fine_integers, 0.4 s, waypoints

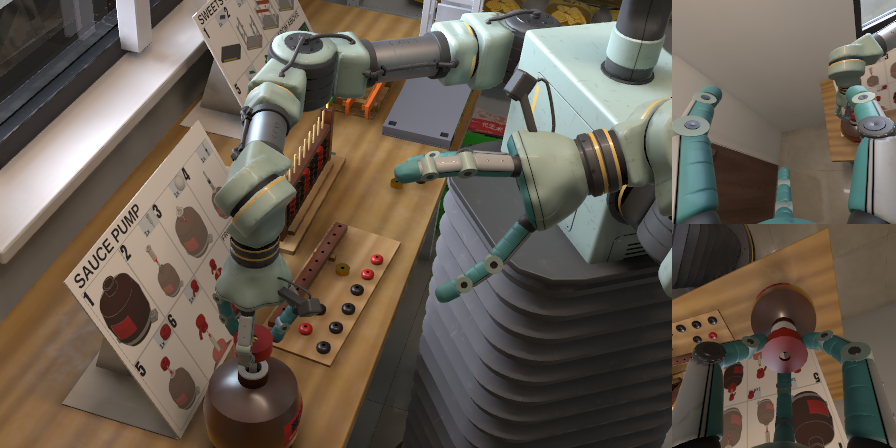R 535 61 208, 1 1 -100, 100 8 1, 46, tips 0 -30 146, 27 16 146, -27 16 146. L 414 255 556, 90 -25 -37, -29 -95 -7, 142, tips 0 82 147, 71 -41 147, -71 -41 147. Base. Camera 727 861 1079, -27 -73 -63, -95 30 6
53523,6103,20845,-21322,-23054,-143,4602,0,-3001,14562,2733,1622,14580,-2683,1599,14555,41409,25506,55598,24732,-4290,16963,14210,0,8201,14657,7109,-4105,14652,-7109,-4104,14653,0,0,0

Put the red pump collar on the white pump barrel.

53529,6060,19392,-21358,-23099,-288,3123,0,-1640,14080,646,574,13772,-704,657,13755,41386,25498,55612,24747,-4300,16951,14210,0,8202,14656,7110,-4106,14652,-7111,-4105,14652,-2,5,4
